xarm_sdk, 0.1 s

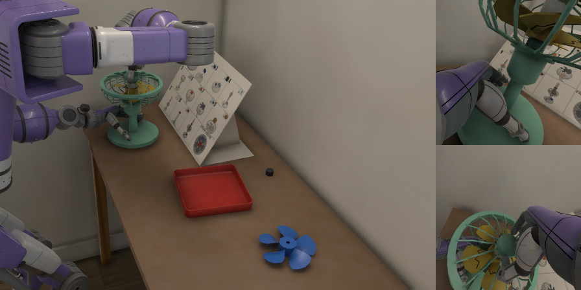R 459 54 218, 0 0 -100, 70 71 0, 31, tips 15 15 109, 16 78 109, 6 43 75, -10 40 66. L 461 52 40, 50 -71 -49, -86 -48 -19, 96, tips 20 13 123, 21 -106 124, 4 -106 125, -11 -107 121. Base. Camera -382 -994 822, 66 53 -53, 66 -75 7
right.set_servo_cartesian([458.9, 53.6, 218.1, -179.9, -0.2, 135.2])
right.set_gripper_position(277)
right.move_thumb(15.5, 14.6, 108.8)
right.move_index(16.0, 78.3, 109.0)
right.move_middle(5.9, 43.3, 74.6)
right.move_ring(-10.2, 40.2, 66.5)
left.set_servo_cartesian([460.7, 51.7, 39.6, -159.5, -58.1, -78.4])
left.set_gripper_position(850)
left.move_thumb(19.6, 12.5, 123.1)
left.move_index(21.1, -105.7, 124.2)
left.move_middle(4.0, -106.2, 125.3)
left.move_ring(-11.0, -107.3, 121.1)
base.move(0.0, 0.0, 0.0)

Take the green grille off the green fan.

right.set_servo_cartesian([460.3, 53.7, 214.9, -179.9, -0.2, 135.2])
right.set_gripper_position(232)
right.move_thumb(16.5, 19.0, 106.4)
right.move_index(16.5, 74.5, 107.7)
right.move_middle(5.9, 43.3, 74.9)
right.move_ring(-10.2, 40.9, 66.0)
left.set_servo_cartesian([460.3, 50.4, 30.4, -159.5, -57.7, -78.4])
left.move_thumb(10.3, 11.5, 123.1)
left.move_ring(-13.6, -106.3, 121.7)
base.move(-0.1, 0.0, 0.0)
